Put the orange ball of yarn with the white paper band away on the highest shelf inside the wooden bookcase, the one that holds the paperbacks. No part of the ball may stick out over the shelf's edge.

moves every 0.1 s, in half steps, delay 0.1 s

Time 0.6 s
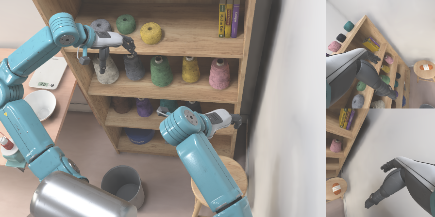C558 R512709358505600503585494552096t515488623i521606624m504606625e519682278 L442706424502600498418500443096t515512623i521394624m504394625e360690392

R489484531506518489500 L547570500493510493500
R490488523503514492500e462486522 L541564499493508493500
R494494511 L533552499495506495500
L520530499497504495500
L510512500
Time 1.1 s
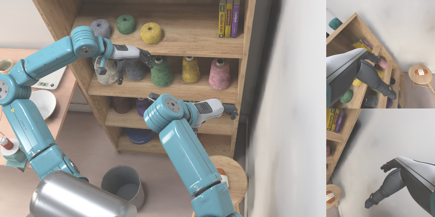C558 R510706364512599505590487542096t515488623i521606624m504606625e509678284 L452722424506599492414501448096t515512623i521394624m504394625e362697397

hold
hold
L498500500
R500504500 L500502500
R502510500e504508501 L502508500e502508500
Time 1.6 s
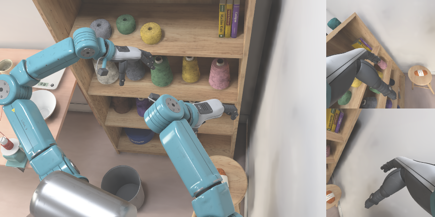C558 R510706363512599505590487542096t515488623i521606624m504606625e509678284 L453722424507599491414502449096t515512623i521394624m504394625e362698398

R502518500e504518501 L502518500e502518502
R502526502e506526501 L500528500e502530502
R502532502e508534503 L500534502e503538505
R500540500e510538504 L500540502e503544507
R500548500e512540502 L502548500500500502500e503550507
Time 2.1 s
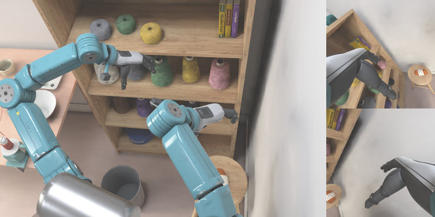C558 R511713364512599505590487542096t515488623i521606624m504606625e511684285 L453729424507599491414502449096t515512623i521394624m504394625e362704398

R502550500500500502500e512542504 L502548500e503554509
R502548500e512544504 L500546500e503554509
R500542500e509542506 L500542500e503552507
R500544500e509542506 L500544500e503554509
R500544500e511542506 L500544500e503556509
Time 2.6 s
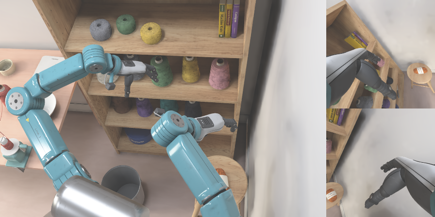C558 R511725364511599505590487542096t515488623i521606624m504606625e514695286 L453742424507599491414501449096t515512623i521394624m504394625e363718400

R500540502e509542506 L502540500e505554509
R500540502e509542508 L502542500e505554509
R500544500e511542506 L500544500e505556509
R502542500e511542506 L500542502e505556509
R502544500e513544506 L500544500e506560511
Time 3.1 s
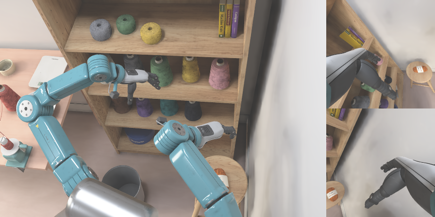C558 R511737364511599505590487542096t515488623i521606624m504606625e517706287 L454753424507599491414501449096t515512623i521394624m504394625e364733403

R500544500e513542508 L500542500e508560511
R500540500e511540508 L500540500e508556511
R500540500e511540508 L500542500e508558511
R500542500e511540508 L500542500e510560512
R502544500e513542508 L500544500e512564514
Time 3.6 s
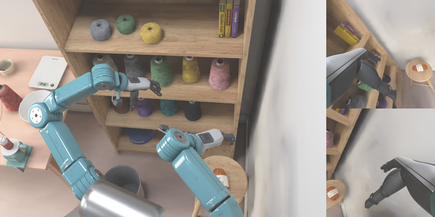C558 R511748364511599505590487542096t515488623i521606624m504606625e520717289 L454765424507599491414501449096t515512623i521394624m504394625e366749406

R502542500e513542508 L500542500e512562514
R500542500e513542510 L500542500e514564514
R500540500e511540510 L500540500e516562515
R500540500e511540510 L500540500e517564517
R500540500e513542510 L500540500e517566517
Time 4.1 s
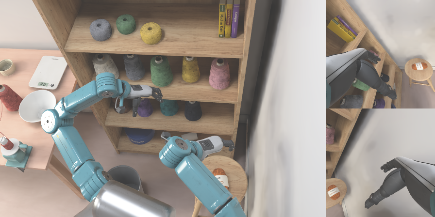C558 R511759364512599505590487542096t515488623i521606624m504606625e523728291 L454776424507599491414501449096t515512623i521394624m504394625e369767410

R498542500e513542510 L500542500e519570517
R498544500e513542510 L500544500e521572518
R500546500e514544512 L498544500e523572520
R500540500e512542512 L498542500e523566518
R498538500e512540512 L500542500e523564518
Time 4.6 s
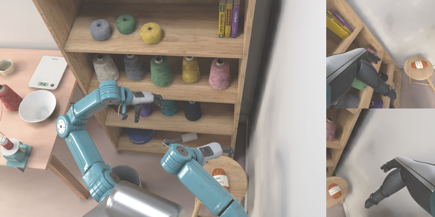C558 R511771364511599505590487542096t515488623i521606624m504606625e527740294 L453787424507599491414501449096t515512623i521394624m504394625e375786415

R498536498e511538510 L500536500e522558516
R498534498e511538510 L498534498e518552513
R498530498e509536510 L498530498e515544510
R498522500e505528509 L498522498500500500500e511534508
R498514500500500498500e503518507 L496512499e507524505
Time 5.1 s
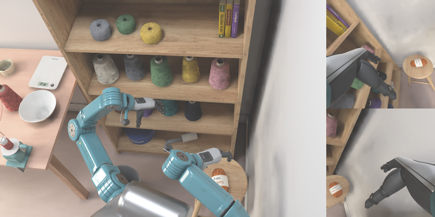C558 R511780364511599505590487542096t515488623i521606624m504606625e530750297 L453796424507599491414501449096t515512623i521394624m504394625e380801419

R496504497 Le504510503
L498502498
L500502498500500500500
hold
hold
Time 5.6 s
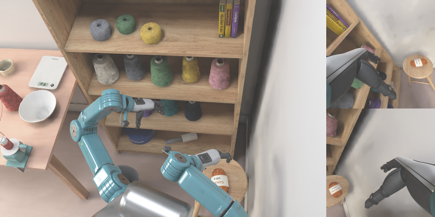C558 R510781363512599506590486542096t515488623i521606624m504606625e530752298 L453797424507599492414502449096t515512623i521394624m504394625e381804420

L512518500498502498500
L524538500496504497500
L538562502495506495500
L547576500493508493500
L553584499491512490500
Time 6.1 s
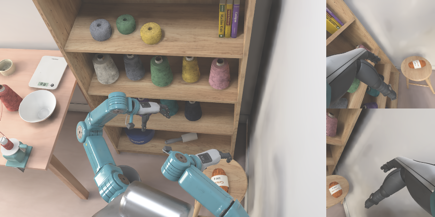C558 R510781363512599506590487542096t515488623i521606624m504606625e530752298 L459806424510599488413503451096t515512623i521394624m504394625e385812421

L557588501489514490500
L557590501487514490500
L557592501487514490500
L557590499488516488500
L557590499488516486500
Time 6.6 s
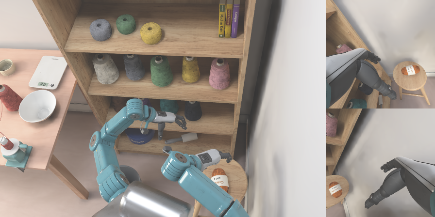C558 R510781363512599506590487542096t515488623i521606624m504606625e530752298 L474830423516596476407506463096t515512623i521394624m504394625e393835418

L557590501486516486500
L557592501486516488500
L559592501486516488500
L559590501486516486500
L557590501488516486500
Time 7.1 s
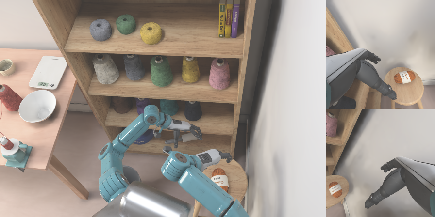C558 R510781363512599506590487542096t515488623i521606624m504606625e530752298 L490854423523589461404514476096t515512623i521394624m504394625e400851410

L557590499488516488500
L557590499488514488500
L557592499488514488500
L554594495490514488500
L552592490490514488500
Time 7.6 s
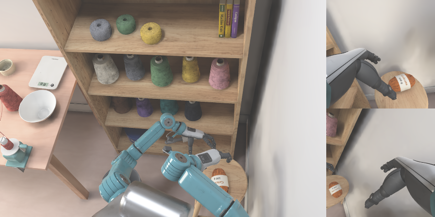C558 R510781363512599506590486542096t515488623i521606624m504606625e530752298 L505878422526580446403523488096t515512623i521394624m504394625e413861404

L547592485491512490500
L544590481491510490500
L534582477493508493500
L526570476495506495500
L517556481
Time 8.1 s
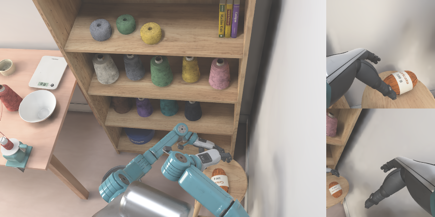C558 R510781363512599506590487542096t515488623i521606624m504606625e530752298 L516901417527573437405531495096t515512623i521394624m504394625e430864399

L511542484
L506522491
L503508496
hold
hold
L504514487
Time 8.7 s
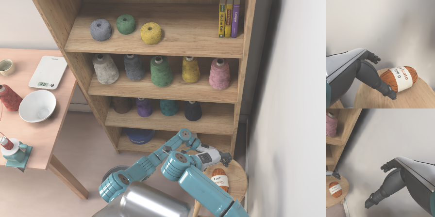C558 R510781363512599505590487542096t515488623i521606624m504606625e530752298 L519908414527573437405531496096t515512623i521394624m504394625e435864397

L509532471
L515544458
L515548456502502500500
L515546456
L514540462500500500500
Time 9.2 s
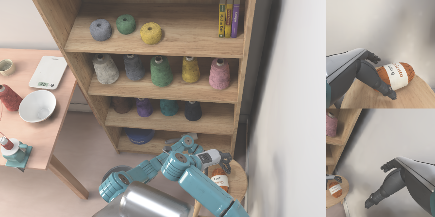C558 R510781363512599505590487542096t515488623i521606624m504606625e530752298 L521916406526573437405531496096t515512623i521394624m504394625e438867393

L511532469
L508526477
L504514487
hold
hold
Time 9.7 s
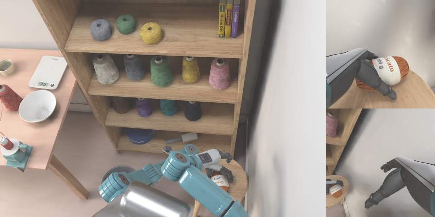C558 R510781363512599505590487542096t515488623i521606624m504606625e530752298 L524924398526573437405531496096t515512623i521394624m504394625e441868389

Lt500498501i500502501m500503500
Lt500492501i500508501m500508500
Lt500489501i500511501m500512500
Lt500488500i500513500m500512500
Lt500488500i500511500m500512500
Lt500488500i500511500m500512500
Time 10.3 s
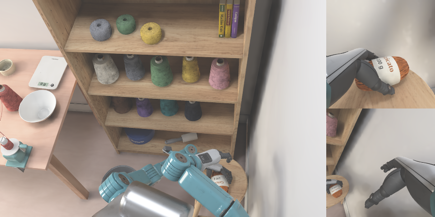C558 R510781363512599505590487542096t515488623i521606624m504606625e530752298 L524924398526573437405531496081t515501624i521406626m504405625e441868389

Lt500497500i500501500m500499500
Lt500491501i500504501m500499500
Lt500485501i500507501m500500499
Lt501485501i500509501m500503500
Lt501486500i499511500m500506500
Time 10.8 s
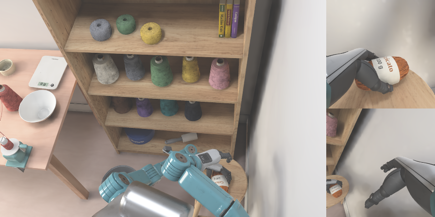C558 R510781363512599505590487542096t515488623i521606624m504606625e530752298 L524924398526573437405531496072t515496625i521409626m504409625e441868389

L500500500i499512500
hold
hold
hold
L500478502t501486499i500510499m500504499
L500452502
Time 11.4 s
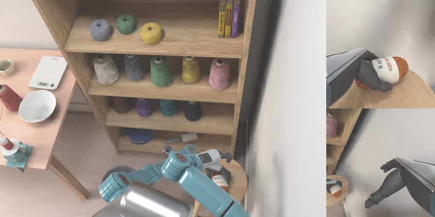C558 R510781363512599505590487542096t515488623i521606624m504606625e530752298 L524924398526573437405531496065t515493625i521413626m504413625e441868389

L497422506500496500500t502486499i500510500m500504500
L492402509500490500500
L490392515500486500500
L487388518498482500500t501486499i500512499m500506499
L486388522498480498500
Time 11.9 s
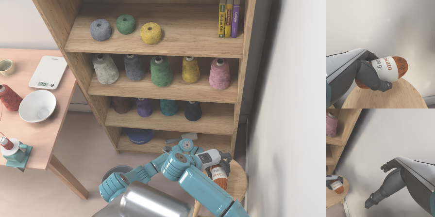C558 R510781363512599505590487542096t515488623i521606624m504606625e530752298 L523901401531574440405530489061t516490625i521415626m504415625e429871389

L483388528498478498500t501485499
L481390531498476500500
L480392535500474500500
L478396537500474500500e480490521
L475396539498472500500t501489499i500508500m500502500
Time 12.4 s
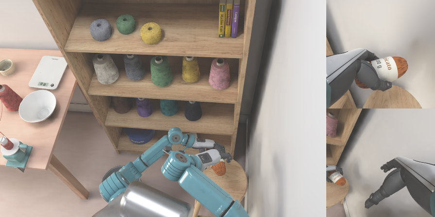C558 R510781363512599505590487542096t515488623i521606624m504606625e530752298 L518871410543574448410531468056t515488625i521417625m504417625e418869393

L477396541498472500500t501491499i500506500
L477394541500472498500t501494499i500504500m500501500
L477394539500470498500t500497500i500503500m500499501
L475396539498468500500t500499500i500502500
L477396539498468500500t500499500i500501500e518468541
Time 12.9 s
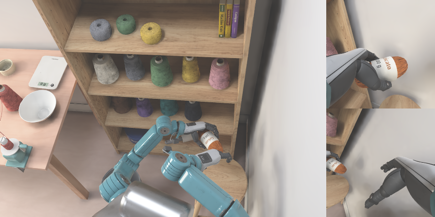C558 R510781363512599505590487542096t515488623i521606624m504606625e530752298 L512844421556573461422531445056t515488624i521417625m504416625e416864401

L477396539500468500500t501499500e523462544
L477396539500468500500t501498500i500502500e524452549
L475396539500468500500t501496500i500503500m500501499e526442551
L477396539500468500500t501494500i500504500
L477396539500468500500t501493500i500505500
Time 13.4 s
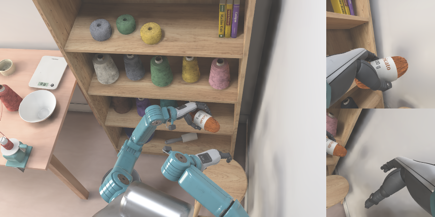C558 R510781363512599505590487542096t515488623i521606624m504606625e530752298 L506816432565573479442531425058t515489624i521417625m504416625e421852413

L477396539500468500500t501491500i500507500m500503500
L477396539500468500500
L479396539500468500500t501492499
L480394537500470500500e517402531
L478394537502470498500t501493500i499505500m500501500e504396527
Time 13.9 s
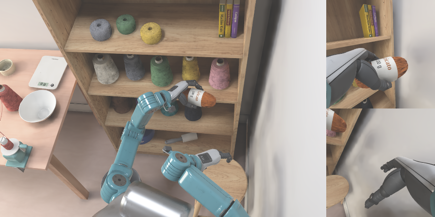C558 R510781363512599505590487542096t515488623i521606624m504606625e530752298 L501788443568573499466530411056t516489625i521418626m504418625e429830425

L477394539502470498500t501495500i499503500e494392521
L479398543500470498500t500496500m500499500e506398511
L480398547500472498500t500497500i500502500
L482404558502472500500
L489414569502474500500m500501500
